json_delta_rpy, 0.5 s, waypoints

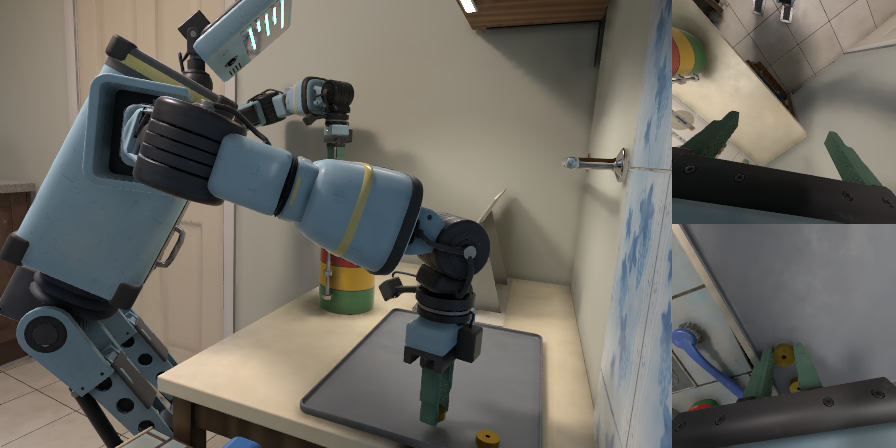R 442 -601 35, -1 0 -100, 73 68 -1, 25. L 478 191 295, 0 0 -100, 0 100 0, 110. Base. Camera 192 -1082 346, 23 96 -16, 97 -22 4

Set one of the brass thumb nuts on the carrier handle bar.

{"right": {"position": {"x": 60.3, "y": 161.0, "z": 82.9}, "rotation": {"roll": 0.0, "pitch": 0.1, "yaw": -0.1}, "grip": 0.01}, "left": {"position": {"x": -0.4, "y": 0.4, "z": -0.1}}, "base": {"forward": 0.0, "left": 0.1, "turn_left": 0.0}}
